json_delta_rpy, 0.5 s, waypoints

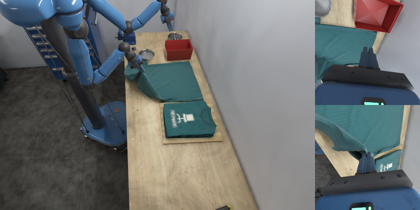R 394 -121 1107, 47 0 -88, 88 -1 47, 3. L 650 221 1203, 32 -15 -93, 95 5 32, 4. Base. Camera 349 -1059 1991, 10 58 -81, 99 -14 3

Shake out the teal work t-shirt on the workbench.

{"right": {"position": {"x": -0.6, "y": 0.6, "z": -0.3}}, "left": {"position": {"x": 0.0, "y": 0.1, "z": 0.0}, "grip": 0.07}}
